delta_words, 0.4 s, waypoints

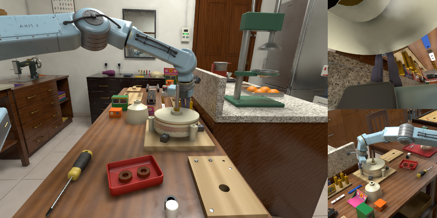R 103 214 714, 12 96 25, -89 0 45, 10. Base. Camera 312, 1 31 95, 100 -2 0

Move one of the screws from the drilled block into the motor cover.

R down 5 cw 1 close 2 B500500500
